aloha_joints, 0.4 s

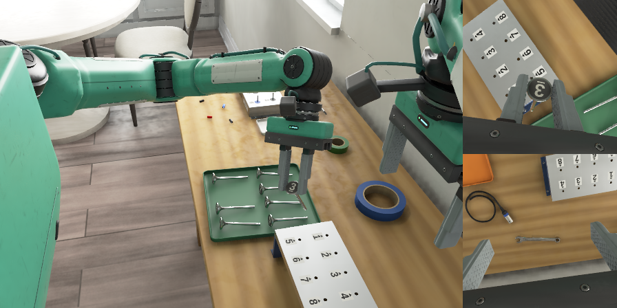R joints 108 23 -88 92 -73 98 -110, 576 -54 372, 0 0 -100, 0 100 0, 110. L joints 55 46 -48 107 98 -95 99, 521 175 194, -20 -48 -86, -71 67 -22, 27. Torso joints 606. Camera 302 -346 702, 16 77 -62, 98 -20 0
[0.957, 0.795, -0.833, 1.875, 1.709, -1.653, 1.721, 0.24, 1.887, 0.409, -1.538, 1.598, -1.277, 1.719, -1.926, 1.00, 0.606]

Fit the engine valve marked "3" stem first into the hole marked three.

[0.957, 0.647, -0.826, 1.714, 1.785, -1.582, 1.915, 0.00, 1.887, 0.409, -1.538, 1.599, -1.276, 1.719, -1.925, 1.00, 0.606]
